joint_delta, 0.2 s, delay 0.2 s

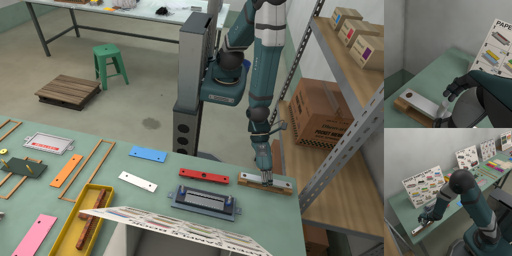R joints 65 27 137 -26 32, 281 -404 64, 35 0 -94, 0 -100 0, 45, tips 15 17 124, 23 77 125, 6 77 125. Torso joints 667. Base. Camera 73 -946 740, -11 72 -68, 97 22 7

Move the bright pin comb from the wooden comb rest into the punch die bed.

R500556490454500501t500500500i500500500m500500500 B500500500
